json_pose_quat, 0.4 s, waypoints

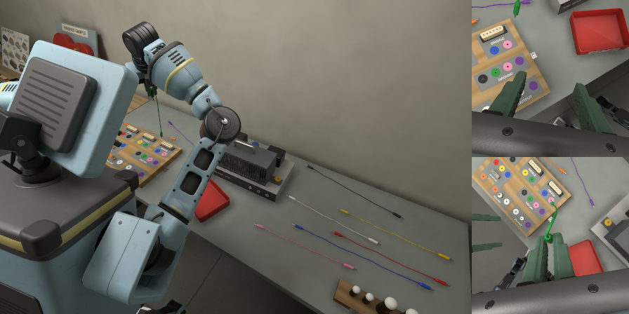R 496 -7 450, 28 29 -91, 71 -71 -1, 9. L 416 140 273, 34 -48 -81, -82 -58 0, 60. Base. Camera -123 -514 864, 68 23 -70, 31 -95 -1
{"right": {"position": [0.496, -0.007, 0.450], "rotation": [0.084, -0.904, -0.373, -0.191], "gripper": 0.009}, "left": {"position": [0.416, 0.140, 0.273], "rotation": [0.141, 0.845, -0.437, 0.273], "gripper": 0.060}, "base": [0.000, 0.000, 0.000]}

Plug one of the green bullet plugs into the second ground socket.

{"right": {"position": [0.496, -0.008, 0.450], "rotation": [0.084, -0.904, -0.373, -0.192], "gripper": 0.000}, "left": {"position": [0.415, 0.139, 0.273], "rotation": [0.140, 0.845, -0.437, 0.273]}, "base": [0.019, 0.047, 0.075]}
